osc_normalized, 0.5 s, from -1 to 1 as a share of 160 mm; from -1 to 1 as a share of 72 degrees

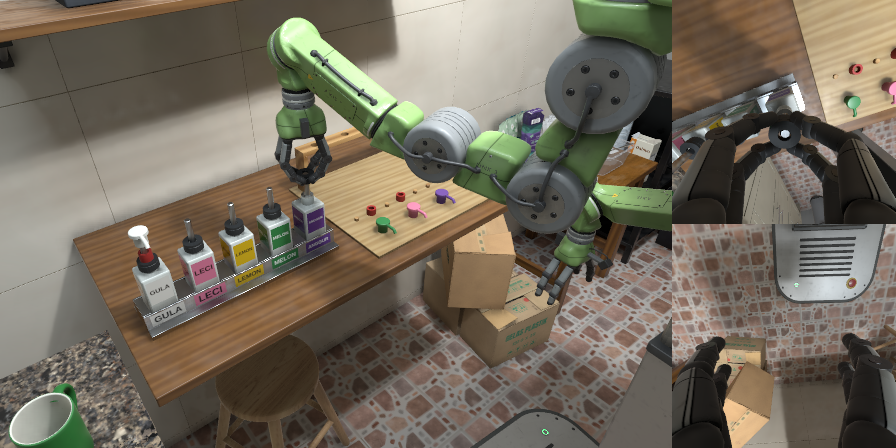R 252 -187 713, 0 0 -100, 0 100 0, 126, tips 18 -74 147, 18 74 147, -18 74 147, -18 -74 147. L 529 384 1094, 0 0 -100, -30 -95 0, 12, tips 20 13 144, 18 -14 144, -18 -10 144, -18 11 144. Base. Camera -244 773 1584, 70 -41 -58, -53 -85 -3

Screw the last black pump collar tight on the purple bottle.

[0.000, 0.000, 0.000, 0.000, 0.000, 0.000, -1.00, 0.000, 0.000, 0.000, 0.000, 0.000, 0.000, 0.000, 0.000, 0.000, 0.000, 0.000, 0.000, -0.002, 0.006, -0.214, 0.000, 0.000, 0.000, 1.00, 0.000, 0.000, 0.000, 0.000, 0.000, 0.000, 0.006, -0.001, 0.000, 0.000, 0.000, 0.000, 0.000, 0.000, 0.000]
